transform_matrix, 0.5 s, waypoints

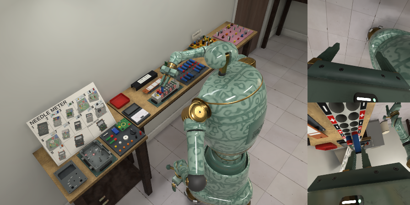R 514 53 914, -16 85 -51, -98 -18 2, 17. L 109 341 497, 0 0 -100, 1 -100 0, 110. Base. Camera -347 895 1983, 53 -46 -71, -71 -70 -7
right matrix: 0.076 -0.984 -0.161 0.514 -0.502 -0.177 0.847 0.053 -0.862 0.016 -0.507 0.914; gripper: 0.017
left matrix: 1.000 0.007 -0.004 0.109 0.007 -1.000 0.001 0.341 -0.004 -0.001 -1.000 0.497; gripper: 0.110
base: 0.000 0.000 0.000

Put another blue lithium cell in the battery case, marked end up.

right matrix: 0.077 -0.984 -0.161 0.514 -0.503 -0.177 0.846 0.054 -0.861 0.016 -0.508 0.892; gripper: 0.011
